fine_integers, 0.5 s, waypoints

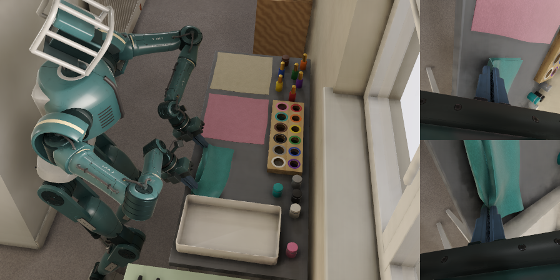R 413 -101 28, 59 0 -81, 81 -1 59, 3. L 420 94 25, 59 1 -80, 80 -1 59, 2. Base. Camera 618 -1094 1399, -10 66 -75, 99 15 0
41281,-10130,2753,18743,18510,6169,265,41955,9358,2472,18623,18607,6269,242,0,0,0

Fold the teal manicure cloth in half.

41290,-10183,2812,18734,18507,6163,2165,41954,9358,2471,18620,18602,6282,2242,-4,20,-1
